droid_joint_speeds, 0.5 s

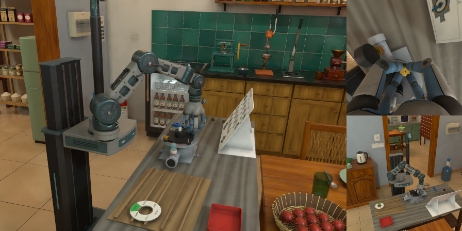R joints 54 -101 36 83 0 62 110, 463 197 116, -1 0 -100, 47 -88 0, 18, tips 0 -17 157, 19 0 156, 0 20 157, -18 0 156. Torso joints 581. Base. Camera 815 -1188 705, -30 89 -34, 94 33 3

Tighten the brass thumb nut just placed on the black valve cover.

[0.04, -0.04, 0.01, -0.02, 0.00, 0.00, 1.54, 0.97, 0.000, 0.000, 0.000, 0.000, 0.000, 0.000, 0.000, 0.000, 0.000, 0.000, 0.000, 0.000, -0.001, 0.000, 0.000, 0.000]
